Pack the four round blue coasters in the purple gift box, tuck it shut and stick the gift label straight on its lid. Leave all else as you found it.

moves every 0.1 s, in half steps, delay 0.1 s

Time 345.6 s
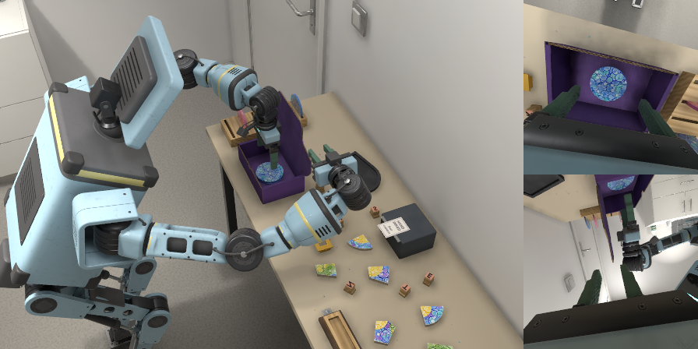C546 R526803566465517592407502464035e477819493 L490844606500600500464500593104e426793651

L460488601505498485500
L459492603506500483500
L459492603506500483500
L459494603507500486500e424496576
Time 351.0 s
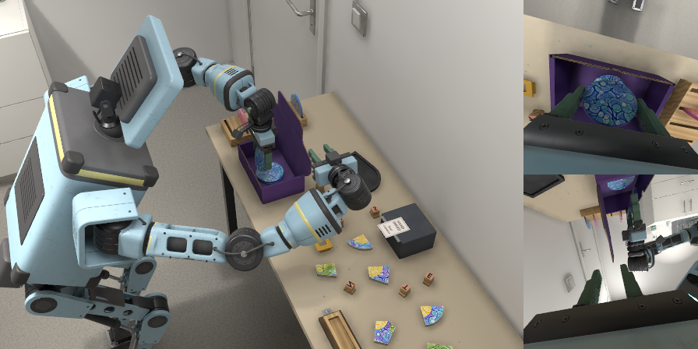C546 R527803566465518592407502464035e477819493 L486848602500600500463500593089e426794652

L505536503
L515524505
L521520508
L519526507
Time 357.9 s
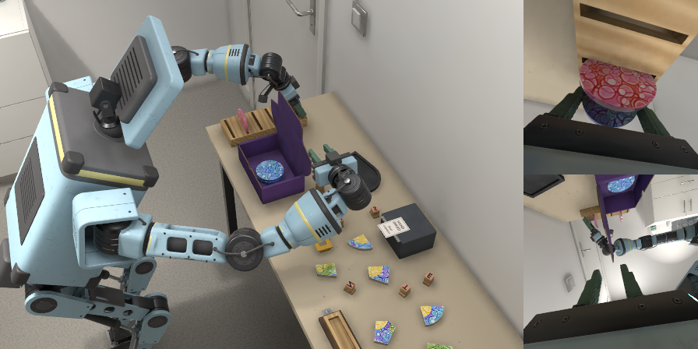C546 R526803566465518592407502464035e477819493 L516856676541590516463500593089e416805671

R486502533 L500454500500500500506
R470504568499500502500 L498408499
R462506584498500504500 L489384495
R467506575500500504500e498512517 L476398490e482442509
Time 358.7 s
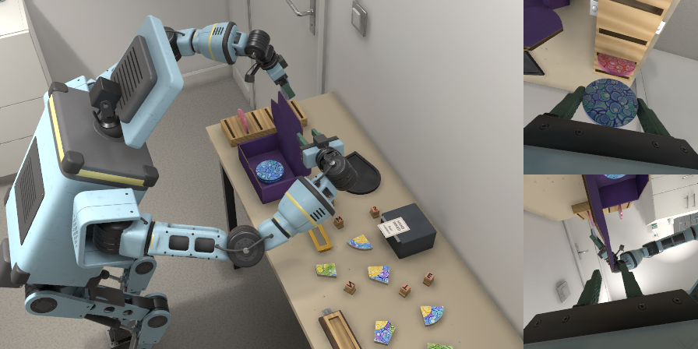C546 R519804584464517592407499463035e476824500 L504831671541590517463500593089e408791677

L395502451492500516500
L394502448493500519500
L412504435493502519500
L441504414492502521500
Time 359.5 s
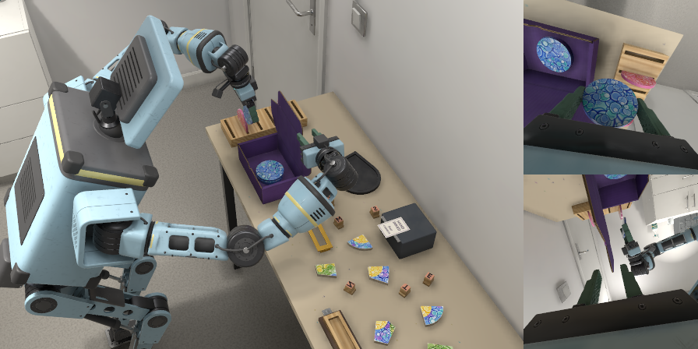C546 R519804583464517592407499463035e476824499 L477832639517598507463500593089e402787681

L522512390492500516500
L526512392494500517500
L529516394495502515500
L533520396495502511500
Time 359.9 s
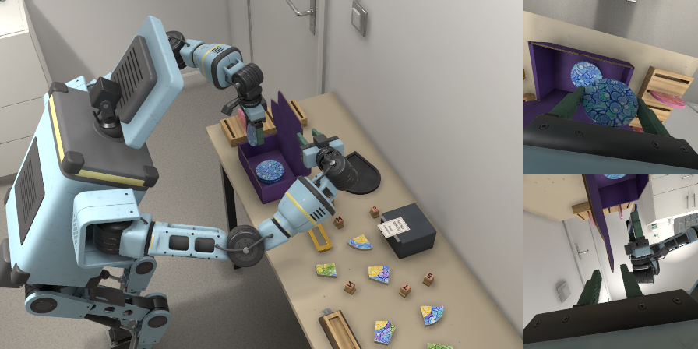C546 R519804583464517592407499463035e476824500 L482835615504600502463500593089e417787665

L527518424497500505500
L513508466
hold
L499498502498500499500
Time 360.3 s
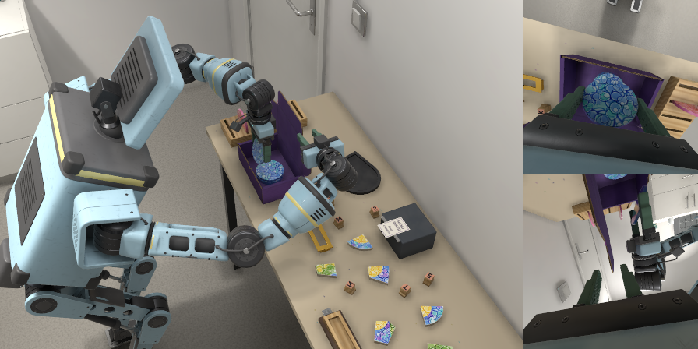C546 R519804583464517592407499463035e476824499 L486838602500600501463499593089e426789651

hold
L500500500
hold
R501502498
hold
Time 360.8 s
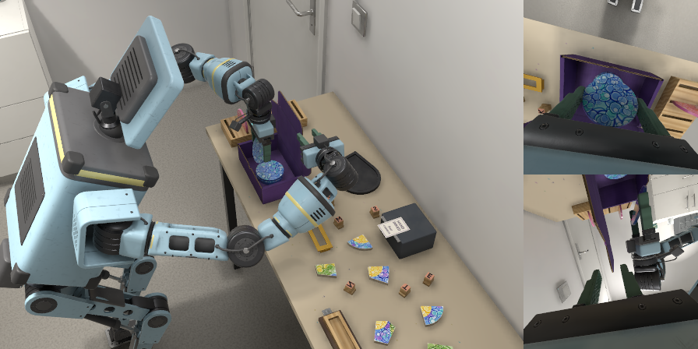C546 R519804583464517592407499463035e476824499 L486838603500600500463500593089e425790651

hold
hold
L506522501
L513546502
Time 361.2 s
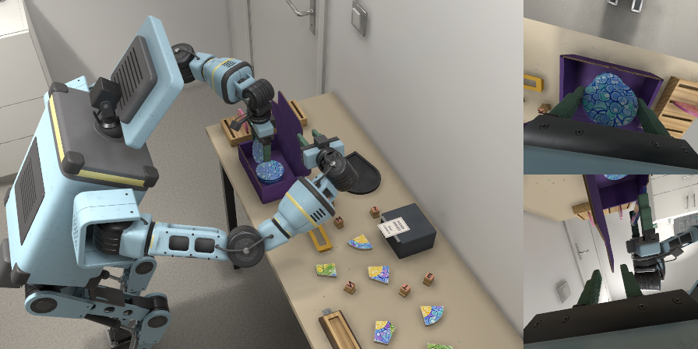C546 R519804583464517592407499463035e476824499 L486838603500600500463500593089e425790651

L511558501e508526497
L504556500e504522502
L502546501500500500500e501516503
L505536503e503518499
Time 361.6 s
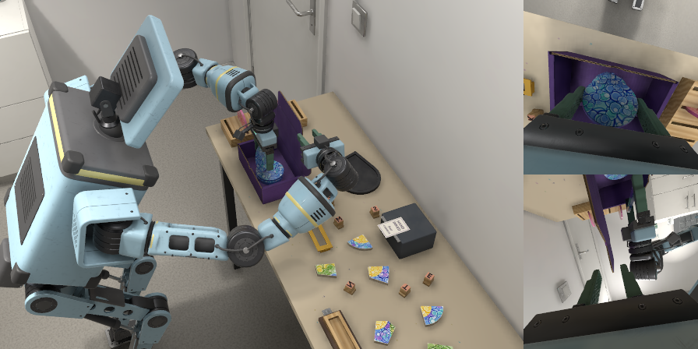C546 R519804583464517592407499463035e476824499 L487850603500600500463500593089e427796651

L515524505
L521520508
L517526506
L511528505
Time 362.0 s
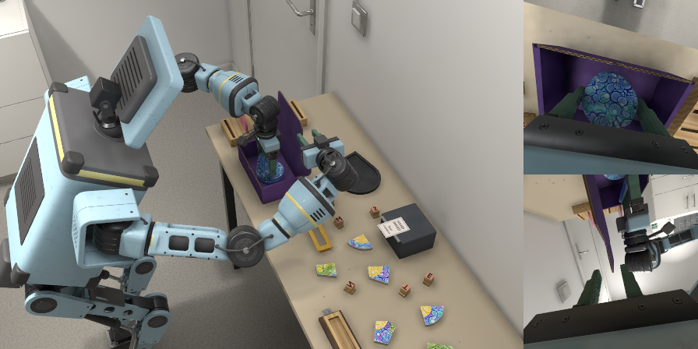C546 R519804583464517592407499463035e476824499 L490855604500600500463500593089e428798649

L505526503
L502524501
L500516500
L502508501
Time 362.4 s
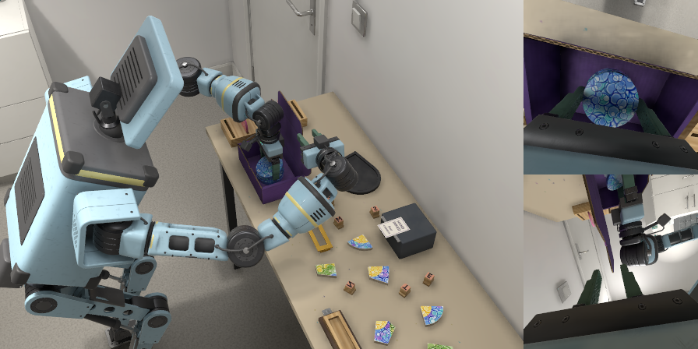C546 R519804583464517592407499463035e476824499 L492861604500600500463500593089e428801649

hold
L500502500500500500511
hold
hold
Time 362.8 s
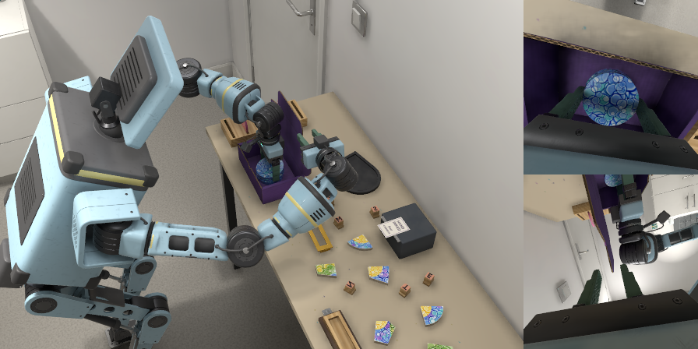C546 R519804583464517592407499463035e476824499 L492861605500600500463500593095e428802649

hold
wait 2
R494502521 L498458499
R486502540500502500500 L494416499500500500460
R481504546 L487396509500500500460
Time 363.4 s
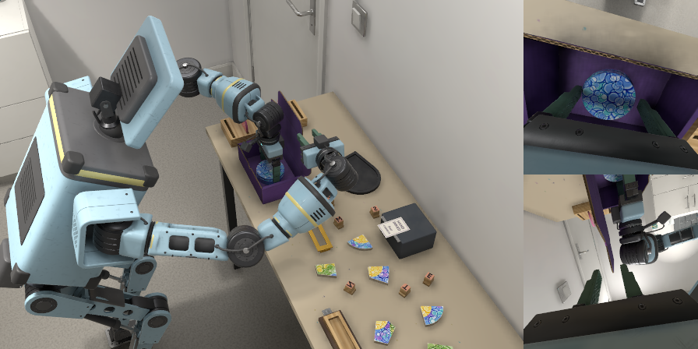C546 R519805586464517592407499464035e476825501 L492855604500600500463500593097e428797649

R483506538500502500489 L478408522500498500460
R489506526 L473428540495486502460
R495504515500500500473 L467450553489472504471
L464466558486458506500
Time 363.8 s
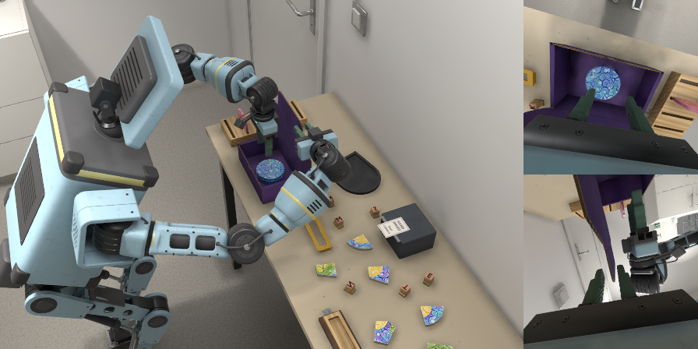C546 R516805593465517592406499465024e476826503 L488839609500600498460501591047e424791654

R499500502 L463472555480448508500e455492567
L467474553478444507500
L469474552481448506500
L482484531488468505500
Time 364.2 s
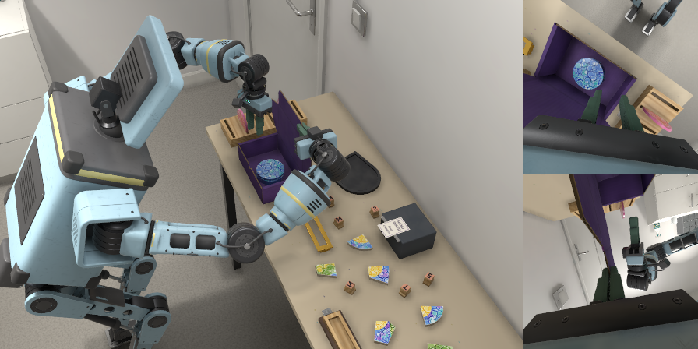C546 R516806594465517592407499464002e476826504 L479832623499599483426511567032e412789672

L495494511
hold
hold
L500502500500500500500
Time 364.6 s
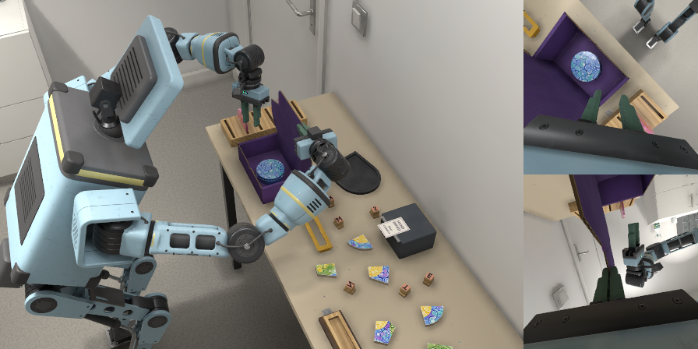C546 R516806593465517592407499464002e476826504 L478830625499598479420512559032e411789673

hold
L500500500
R499498502
hold
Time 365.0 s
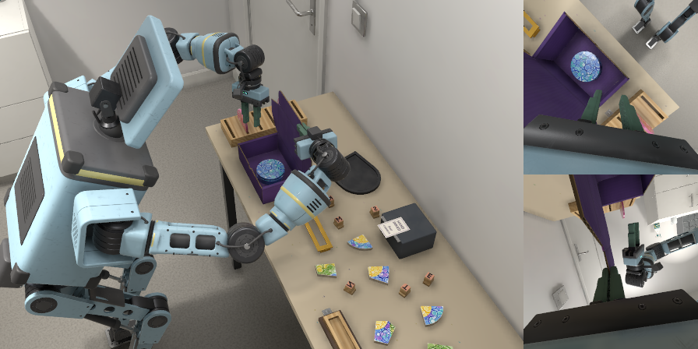C546 R516806594465517592407499464002e476826504 L478830625499598479420512559032e411789673

hold
hold
R488500496513500471506 L492488525492478503500
R476502490524500443500 L485474548484454505500
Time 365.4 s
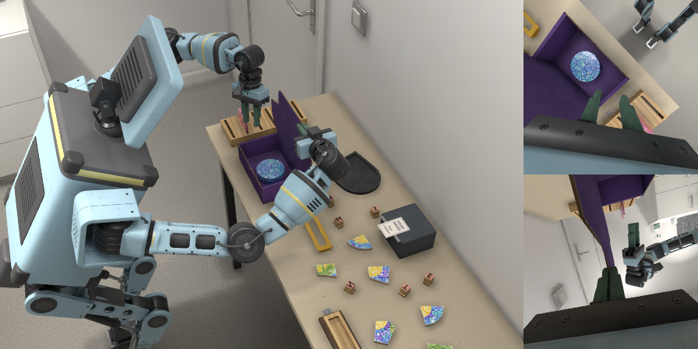C546 R515806594465518592407501464002e476826504 L478830625499598479419512558032e411789673

R470506489531500430500 L486466563478444507500
R471510490530500428500 L493468562478444507500
R477512488531500426500e480554477 L502468562478444507500
R479516489530498428500 L508468560478444507500
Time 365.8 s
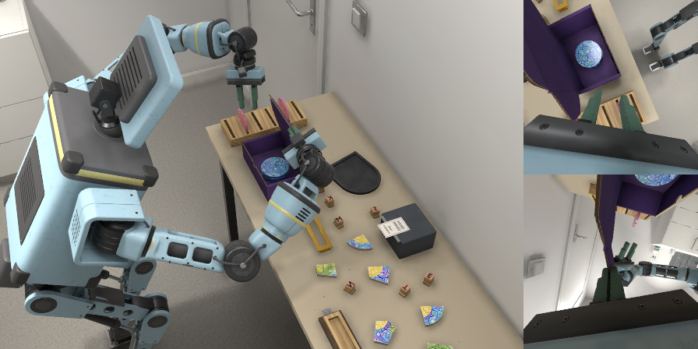C546 R509807591474514595421553470002e473835496 L476824639506594465403513519032e403790682

R479518492530498428500 L527472552480444508500
R481520493531500426500 L548480542481446506500e502492496
R485522495531500426500 L571490520484454505500
R487524495530500428500 L577498508487464504500
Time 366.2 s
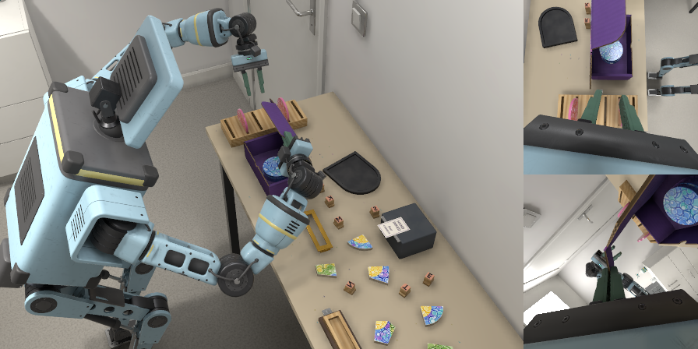C546 R505811590480507598461591485003e468846493 L483818649517588456403508477032e399789685

R490524497530498428500 L550504498492480503500
R492526498530498428500 L519502498
R496524500531498426500
R499524502531500426500
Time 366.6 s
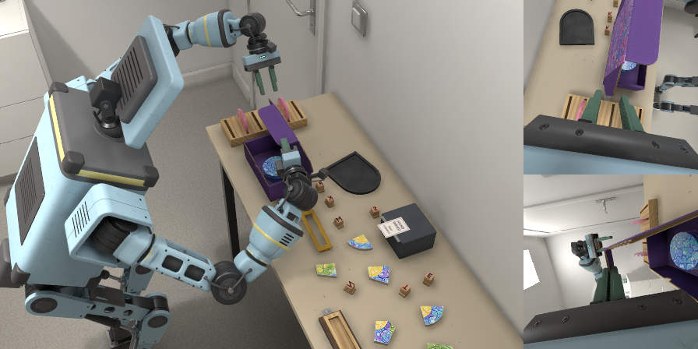C546 R503817589481497598512599505002e462856494 L492818649522586454407504464032e405790679

R503524504530500428500e478528534
R504522504528500431500
R503514504518500455500
hold
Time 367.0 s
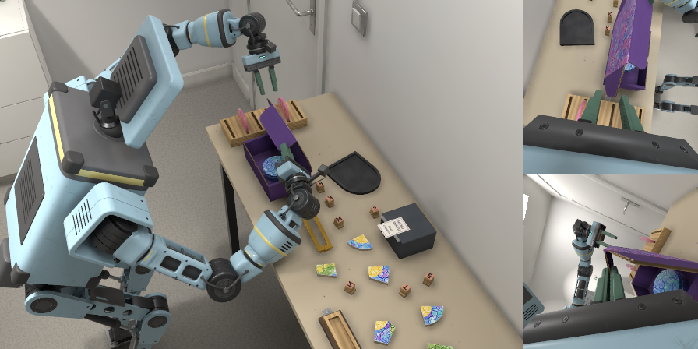C546 R504821589477488597558578523002e458862500 L492818649522586454407505465032e405789680

R500500500500500496500
hold
hold
R500500500498500499514
hold
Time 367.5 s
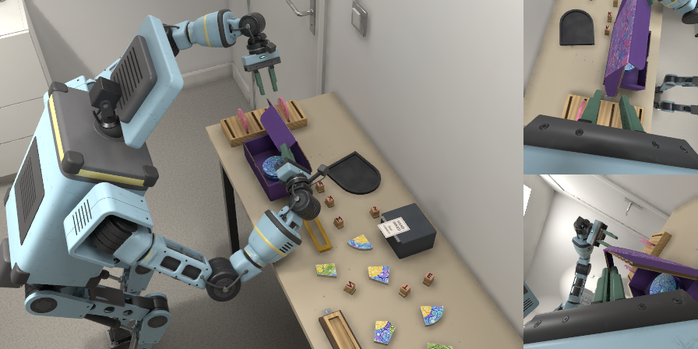C546 R504822589477488597560576524005e457863501 L492818649522586455407505465032e405789680

hold
hold
R498500499498500499539
R488488496
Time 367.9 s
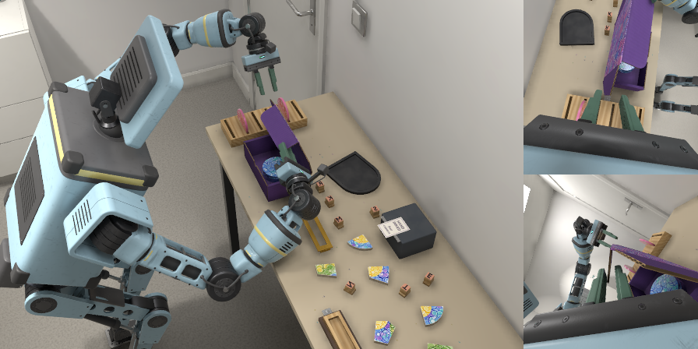C546 R504821589477488597560576524017e458862501 L492818649522586455407505465032e405789680

R482476486
R498482461
R517492439499498497476
R524498447488492480500
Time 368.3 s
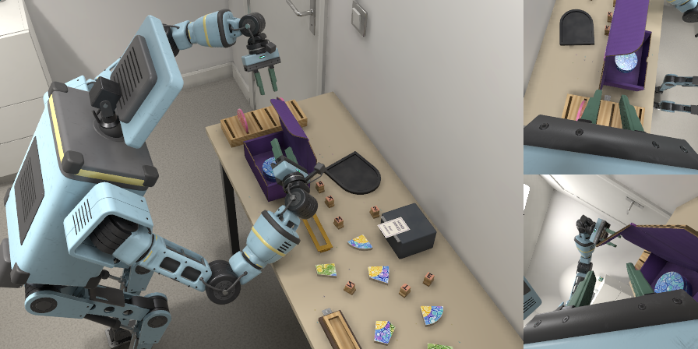C546 R502818584477489597561576523054e458862495 L492818649522586454407505465032e405789680

R519496467476484463500
R515496479471482456500
R515498479470480453500
R516498477470480453500
